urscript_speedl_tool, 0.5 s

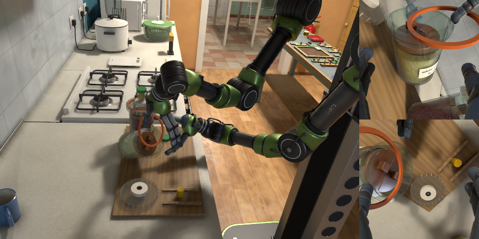R -34 570 834, 6 100 1, 74 -4 -67, 126, tips 0 -76 145, 12 74 146, -12 73 146. L -23 654 942, -88 13 -46, -36 -82 45, 125, tips 0 71 147, 12 -70 147, -12 -71 148. Base. Camera 774, 3 53 85, 100 -6 0

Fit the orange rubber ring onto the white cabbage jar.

speedl(in_tool([0.000, 0.000, 0.000, 0.00, 0.00, 0.00]), a=5) # right
rq_move(1) # right
set_thumb([0.000, 0.000, 0.000]) # right
set_index([0.000, 0.000, 0.000]) # right
set_middle([0.000, 0.000, 0.000]) # right
speedl(in_tool([-0.004, -0.004, 0.070, 0.03, 0.00, -0.01]), a=5) # left
rq_move(0) # left
set_thumb([0.000, 0.006, -0.002]) # left
set_index([0.000, -0.005, -0.002]) # left
set_middle([0.000, -0.003, -0.002]) # left
set_base([0.000, 0.000, 0.000])
